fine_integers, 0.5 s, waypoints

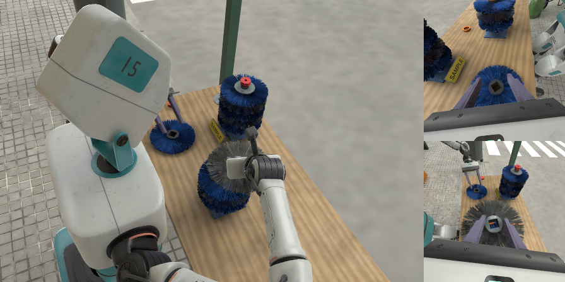R 402 -30 315, 22 66 -72, 95 -32 0, 51. L 365 396 75, 18 -68 -71, -97 -26 0, 75. Base. Camera 15 -522 1078, 34 58 -74, 89 -45 6
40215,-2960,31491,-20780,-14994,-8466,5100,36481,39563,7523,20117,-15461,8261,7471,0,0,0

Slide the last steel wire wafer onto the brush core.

41295,4470,29188,-21452,-14114,-8850,4101,36472,39566,7539,20109,-15456,8276,7471,1,2,0
